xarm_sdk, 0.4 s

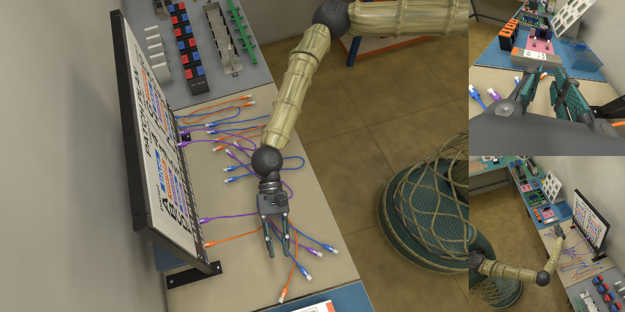R 898 -92 926, 34 87 -35, 93 -36 -1, 25. Base. Camera 981 39 1757, -11 -46 -88, -89 43 -12
arm.set_servo_cartesian([898.4, -92.2, 925.8, -178.8, -69.5, 67.5])
arm.set_gripper_position(187)
base.move(0.0, 0.0, 0.0)

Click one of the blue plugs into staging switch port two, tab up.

arm.set_servo_cartesian([867.8, -58.0, 909.4, -179.2, -69.8, 91.9])
base.move(0.2, 0.0, 0.0)
